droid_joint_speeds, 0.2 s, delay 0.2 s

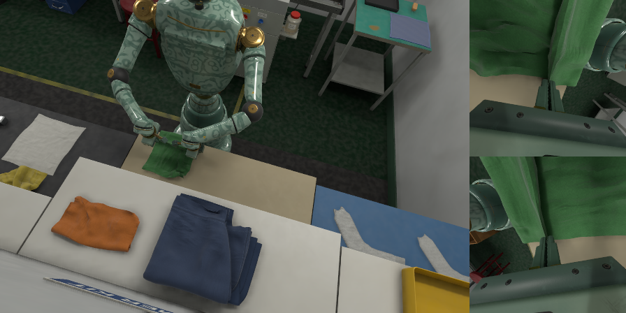R joints 60 17 -68 75 109 -123 4, 461 -100 32, -26 0 -97, 97 1 -26, 3. L joints 75 22 -92 76 117 -103 -3, 459 115 31, -27 1 -96, -96 1 27, 3. Torso joints 344. Base. Camera 1037 349 1198, -46 -3 -89, -26 96 10

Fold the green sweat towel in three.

[0.02, -0.03, 0.01, -0.06, 0.00, 0.00, -0.03, 0.84, -0.02, 0.01, 0.04, -0.04, -0.01, 0.04, -0.05, 0.84, 0.000, 0.000, 0.000, 0.00]
